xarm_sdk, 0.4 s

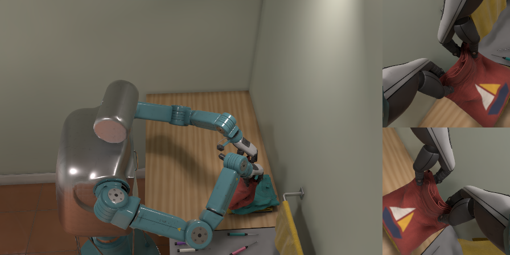R 614 -82 962, -1 0 -100, 94 34 -1, 3, tips 15 35 126, 25 52 126, 4 53 126. L 615 19 961, -1 0 -100, -94 35 1, 3, tips 16 -38 124, 22 -57 125, 4 -56 125. Base. Camera 229 -988 2220, 11 70 -71, 99 -13 2
right.set_servo_cartesian([613.8, -82.2, 961.7, -179.7, 0.0, 110.0])
right.set_gripper_position(28)
right.move_thumb(15.4, 34.6, 125.6)
right.move_index(24.6, 52.1, 125.7)
right.move_middle(3.7, 53.4, 126.4)
left.set_servo_cartesian([615.1, 19.4, 961.1, 179.5, -0.2, -110.6])
left.set_gripper_position(29)
left.move_thumb(16.0, -38.0, 124.2)
left.move_index(21.7, -56.5, 125.2)
left.move_middle(4.5, -56.0, 125.2)
base.move(0.0, 0.0, 0.0)

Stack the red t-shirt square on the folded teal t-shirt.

right.set_servo_cartesian([636.7, -81.5, 940.1, -178.3, -0.5, 110.4])
right.set_gripper_position(0)
right.move_thumb(17.2, 60.9, 115.5)
right.move_index(19.8, 36.9, 118.8)
right.move_middle(4.9, 44.3, 122.0)
left.set_servo_cartesian([637.8, 20.6, 939.6, 178.6, -0.3, -110.6])
left.set_gripper_position(5)
left.move_thumb(17.9, -57.7, 116.6)
left.move_index(20.3, -42.4, 119.5)
left.move_middle(4.9, -49.4, 122.3)
